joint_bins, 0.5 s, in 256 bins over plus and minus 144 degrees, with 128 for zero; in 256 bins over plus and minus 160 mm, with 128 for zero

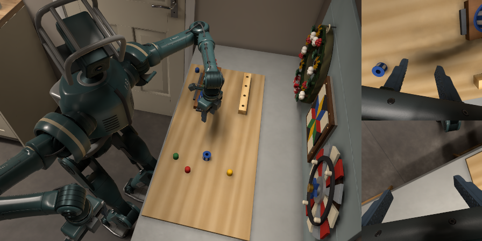R joints 28 105 -9 125 -67 98 -148, 291 -389 240, 0 0 -100, 0 100 0, 110. L joints 99 65 -96 123 95 -90 46, 373 257 132, -1 0 -100, 22 98 0, 49. Torso joints 344. Base. Camera 660 -532 1121, -30 56 -78, 88 48 0

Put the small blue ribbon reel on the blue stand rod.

128 128 128 128 128 128 128 255 122 108 127 116 123 133 137 113 128 128 128 128
